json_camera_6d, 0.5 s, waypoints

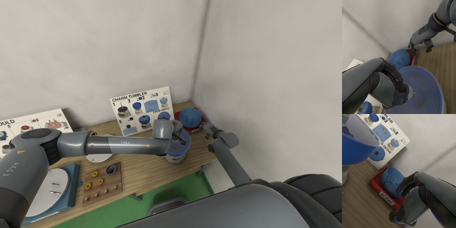R 221 124 761, 0 39 92, -40 -84 36, 46, tips 17 15 123, 26 78 124, 6 78 124, -13 40 67. L 29 118 629, -1 67 74, -45 66 -60, 26, tips 18 -25 123, 25 -68 124, 6 -68 124, -13 -40 61. Base. Head -14 49. Camera 770, 0 -66 -75
{"right": {"position": [0.221, 0.124, 0.761], "rotation": [-0.917, 0.367, -0.152, -0.398, -0.843, 0.363], "gripper": 0.046, "thumb": [0.017, 0.015, 0.123], "index": [0.026, 0.078, 0.124], "middle": [0.006, 0.078, 0.124], "ring": [-0.013, 0.040, 0.067]}, "left": {"position": [0.029, 0.118, 0.629], "rotation": [0.894, 0.339, -0.293, -0.448, 0.662, -0.601], "gripper": 0.026, "thumb": [0.018, -0.025, 0.123], "index": [0.025, -0.068, 0.124], "middle": [0.006, -0.068, 0.124], "ring": [-0.013, -0.040, 0.061]}, "base": [0.000, 0.000, 0.000], "head": [-0.251, 0.848]}

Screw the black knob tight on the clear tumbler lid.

{"right": {"position": [0.221, 0.124, 0.762], "rotation": [-0.918, 0.367, -0.152, -0.397, -0.842, 0.364], "gripper": 0.046, "thumb": [0.016, 0.016, 0.123], "index": [0.027, 0.078, 0.124], "middle": [0.006, 0.077, 0.124], "ring": [-0.013, 0.041, 0.065]}, "left": {"position": [0.025, 0.115, 0.631], "rotation": [0.300, 0.712, -0.634, -0.954, 0.223, -0.201], "gripper": 0.011, "thumb": [0.017, -0.036, 0.121], "index": [0.026, -0.064, 0.123], "middle": [0.006, -0.063, 0.123], "ring": [-0.013, -0.041, 0.057]}, "base": [0.000, 0.000, 0.000], "head": [-0.250, 0.848]}
